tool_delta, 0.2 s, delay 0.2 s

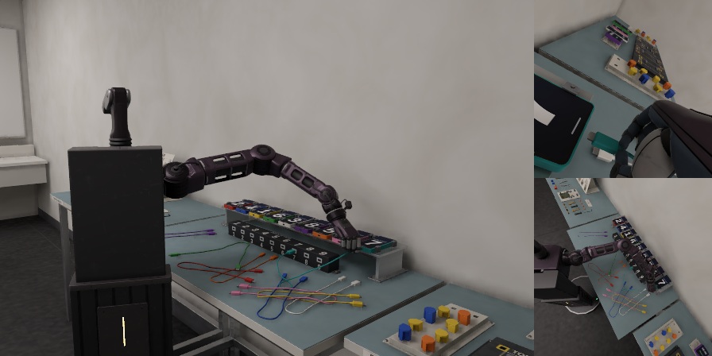R 275 477 1370, 10 99 5, 45 0 -89, 0, tips 13 31 90, 16 44 91, 6 38 53, -8 36 47, -18 35 43. Base. Camera 569, 0 17 99, 100 -1 0

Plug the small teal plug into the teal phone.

R506498501t503515491i503486490m500500500r500499500l500500500 B500500500
